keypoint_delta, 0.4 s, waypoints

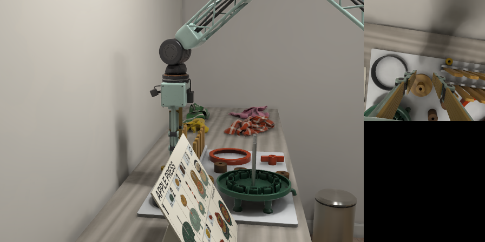R -22 432 1436, 0 100 0, 15 0 99, 58. Base. Camera 558, 0 22 97, 100 1 0

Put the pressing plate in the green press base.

R550500490500500500500500500 B500501500
